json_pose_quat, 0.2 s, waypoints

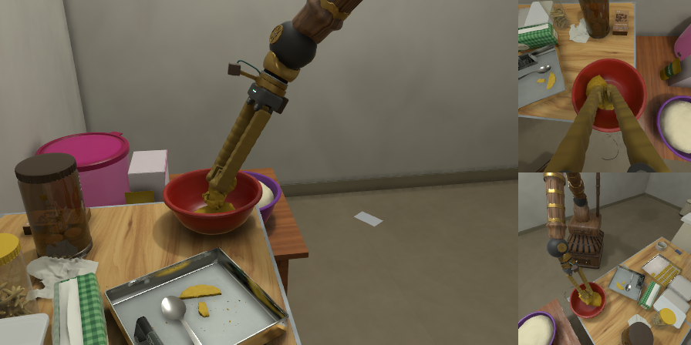R 985 275 108, 28 43 -86, 84 -55 0, 8. Camera 426 906 539, 52 -73 -44, -81 -58 1
{"arm": {"position": [0.985, 0.275, 0.108], "rotation": [0.127, -0.847, -0.459, -0.235], "gripper": 0.008}}

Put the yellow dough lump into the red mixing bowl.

{"arm": {"position": [0.985, 0.274, 0.085], "gripper": 0.005}}
